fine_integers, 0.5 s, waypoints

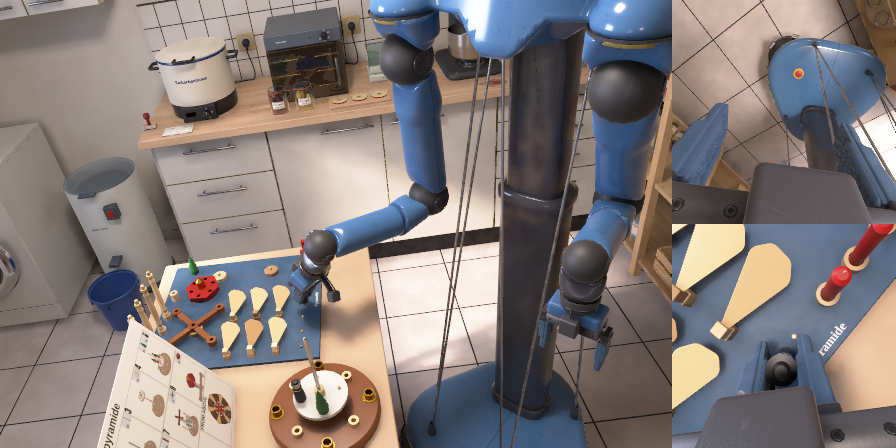R 349 -392 61, 0 -47 -88, -100 1 0, 24. L 220 235 127, 0 0 -100, 0 -100 0, 94. Base. Camera 1005 470 1008, -56 -60 -57, -65 75 -14
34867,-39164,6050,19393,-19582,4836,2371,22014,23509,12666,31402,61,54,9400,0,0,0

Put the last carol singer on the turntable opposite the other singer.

40438,-29386,8857,22553,-16711,5407,0,22027,23519,12658,31398,61,52,9400,-11,4,7
